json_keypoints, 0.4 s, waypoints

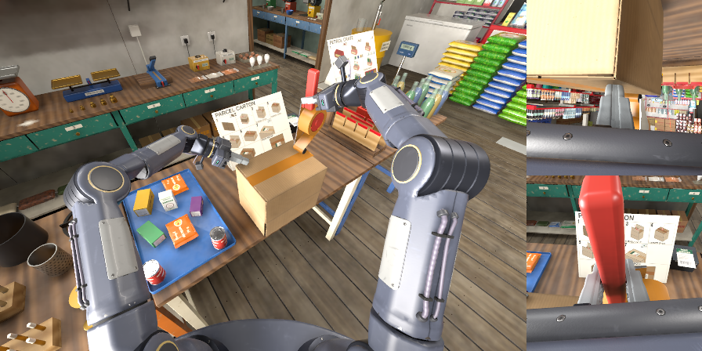R 754 -153 1263, 69 58 -42, 67 -74 8, 22. L 654 67 1068, 10 -85 -52, 99 11 1, 0. Base. Head 0 45. Camera 54 0 1594, 71 0 -71, 0 -100 0
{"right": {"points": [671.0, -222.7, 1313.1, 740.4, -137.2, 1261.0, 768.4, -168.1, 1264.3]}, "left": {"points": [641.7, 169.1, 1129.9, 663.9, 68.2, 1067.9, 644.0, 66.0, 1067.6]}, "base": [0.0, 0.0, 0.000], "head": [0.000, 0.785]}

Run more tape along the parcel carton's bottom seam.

{"right": {"points": [605.6, -148.7, 1312.0, 685.1, -75.2, 1259.2, 698.6, -90.1, 1262.8]}, "left": {"points": [641.6, 168.6, 1122.6, 663.1, 69.2, 1058.1, 643.2, 67.0, 1058.0]}, "base": [0.1, 0.0, -0.001]}
